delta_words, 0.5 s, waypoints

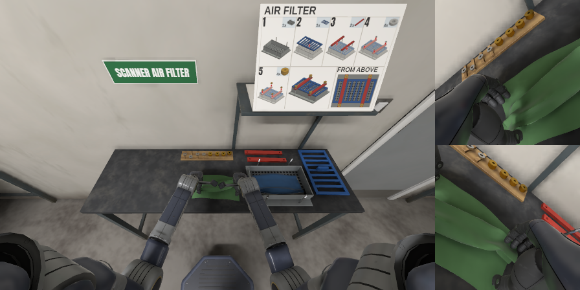R 99 765 368, -3 100 -6, 0 6 100, 58, tips 15 10 124, 21 84 125, 4 82 125, -13 83 122, -29 84 110. L -94 764 379, 3 100 -6, 0 -6 -100, 57, tips 15 -10 124, 21 -84 125, 4 -81 125, -13 -83 122, -29 -84 110. Base. Head 0 49. Camera 789, 0 75 66, 100 0 0

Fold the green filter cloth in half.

R up 5 away 1 tipnear 1 open 2t500499500i500501500m500502500r500501500l501503499 L up 5 away 2 tipnear 2 open 3t500501500i501499501m500496500r501498499l501497499 B500500500
